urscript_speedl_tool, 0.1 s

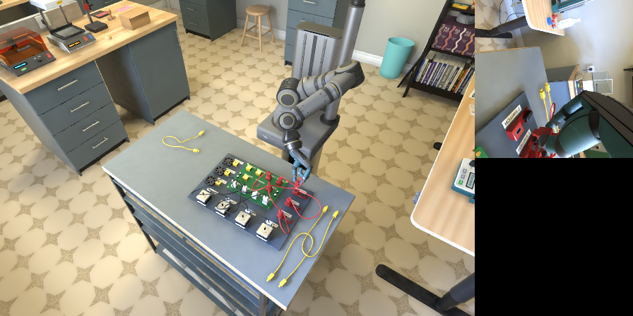R 179 824 642, -28 84 -47, 82 -5 -58, 4, tips 13 27 104, 14 49 106, 6 38 53. Base. Camera 1758, -4 73 68, 100 5 0

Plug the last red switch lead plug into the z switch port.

speedl(in_tool([0.031, -0.007, 0.037, -0.15, 0.00, 0.00]), a=5)
rq_move(255)
set_thumb([0.000, 0.000, 0.000])
set_index([0.000, 0.000, 0.000])
set_middle([0.000, 0.000, 0.000])
set_base([0.000, 0.000, 0.00])
